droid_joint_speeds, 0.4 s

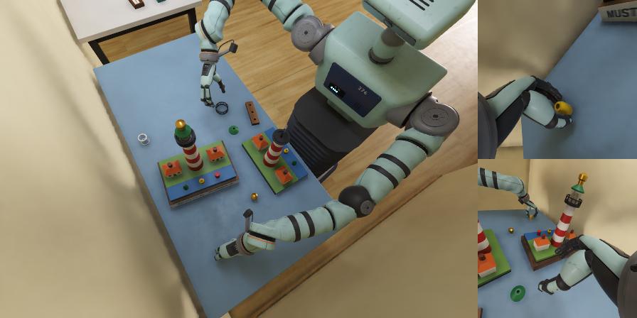R joints 55 111 -46 120 137 -42 20, 461 -297 202, -13 42 -90, 96 29 0, 61, tips 13 3 104, 18 76 105, 3 76 105. L joints 80 23 -42 41 64 -63 31, 747 110 29, 0 0 -100, -97 26 0, 36, tips 13 -15 104, 18 -63 105, 3 -64 105. Torso joints 165. Base. Camera 749 113 819, -29 -27 -92, -76 65 5

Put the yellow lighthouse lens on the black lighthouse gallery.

[0.00, 0.00, 0.00, 0.00, 0.00, 0.00, 0.00, 0.25, 0.000, 0.000, 0.000, 0.000, 0.000, 0.000, 0.000, 0.000, 0.000, 0.00, -0.01, 0.00, -0.03, -0.01, 0.02, -0.02, 0.75, -0.002, -0.008, 0.000, 0.000, 0.011, 0.000, 0.000, 0.013, 0.000, 0.000, 0.000, 0.000, 0.000]
